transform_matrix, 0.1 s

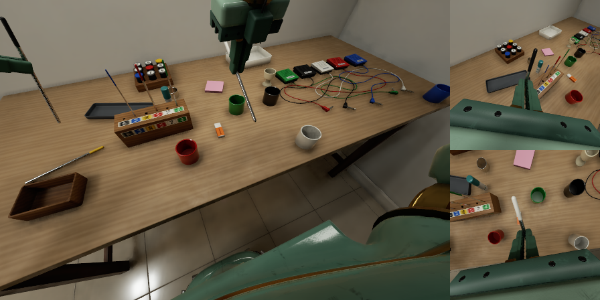R 515 -176 1028, 26 1 -96, 3 -100 -1, 6. L 616 217 1054, 59 -59 -55, -75 -65 -11, 4. Base. Camera 213 -27 1190, 53 -21 -82, -37 -93 0
right matrix: 0.964 0.031 0.263 0.515 0.029 -1.000 0.013 -0.176 0.263 -0.005 -0.965 1.028; gripper: 0.006
left matrix: 0.294 -0.752 0.590 0.616 -0.483 -0.650 -0.587 0.217 0.825 -0.113 -0.554 1.054; gripper: 0.004
base: 0.000 0.000 0.000

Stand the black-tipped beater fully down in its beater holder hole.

right matrix: 0.964 0.031 0.263 0.515 0.029 -0.999 0.014 -0.176 0.263 -0.006 -0.965 1.028; gripper: 0.000
left matrix: 0.263 -0.694 0.671 0.621 -0.336 -0.717 -0.611 0.182 0.905 -0.065 -0.421 1.058; gripper: 0.000
